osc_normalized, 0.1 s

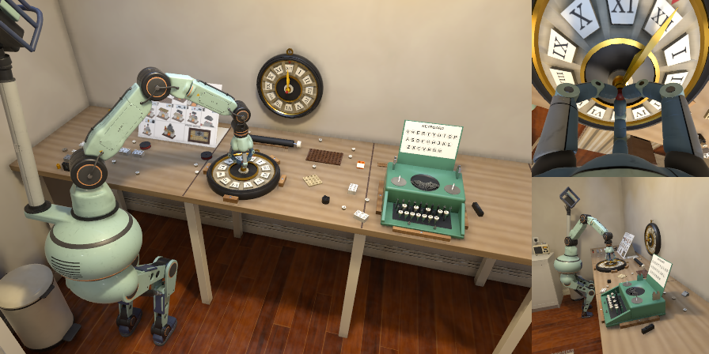R 360 -432 847, 0 -1 -100, 0 -100 1, 9, tips 0 -13 132, 11 5 132, -11 6 132. Base. Camera -989 -930 1858, 77 23 -60, 27 -96 -2

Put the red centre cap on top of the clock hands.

[0.000, 0.000, 0.000, 0.000, 0.000, 0.000, 1.00, 0.000, 0.000, 0.000, 0.000, 0.000, 0.000, 0.000, 0.000, 0.000, 0.000, 0.000, 0.000]
